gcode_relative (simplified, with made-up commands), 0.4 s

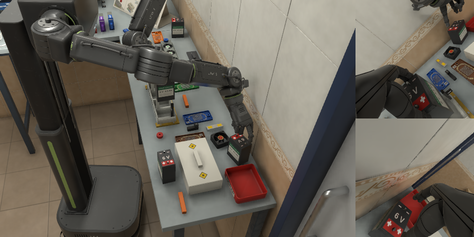R 664 -241 1045, 0 0 -100, 53 -85 0, 78, tips 13 -7 104, 19 82 106, 5 86 105, -9 34 55, -18 33 50. L 382 -27 1105, 0 1 -100, -97 -26 0, 64, tips 13 -2 104, 20 -78 105, 6 -79 105, -8 -36 47, -18 -35 43. Base. Camera 452 -1049 1886, -1 72 -69, 100 2 1

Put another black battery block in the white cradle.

T1 G91 G1 X2.6 Y1.7 Z-41.7
T2 G91 G1 X-0.3 Y-0.6 Z-60.7 A0.2 B0.3 C-0.3 S49.6
T2 M100 (thumb) 0.0 8.2 2.4
T2 M100 (index) 0.0 -4.3 1.0
T2 M100 (middle) 0.2 -4.8 0.9
